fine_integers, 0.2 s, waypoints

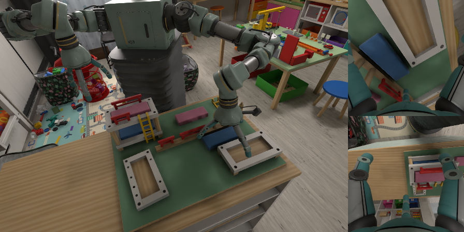R 448 -63 267, 0 0 -100, 0 100 0, 142, tips 0 -82 147, 71 41 147, -71 41 147. L 459 462 73, 17 12 -98, 80 57 21, 142, tips 0 108 127, 94 -54 130, -94 -54 130. Base. Camera 900 417 611, -68 -25 -69, -25 96 -10
44753,-6301,26750,-37,-31389,1,14210,0,-8182,14668,7069,4079,14675,-7069,4080,14675,45916,46171,7344,13924,26943,2870,14210,0,10792,12750,9446,-5445,12954,-9445,-5446,12954,0,0,0

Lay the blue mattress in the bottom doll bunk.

44792,-6305,26721,-34,-31399,-15,14210,0,-8180,14669,7068,4079,14675,-7068,4079,14675,45942,46180,5576,13922,26944,2868,14210,0,9792,13450,8346,-4845,13854,-8344,-4846,13854,-13,4,-1
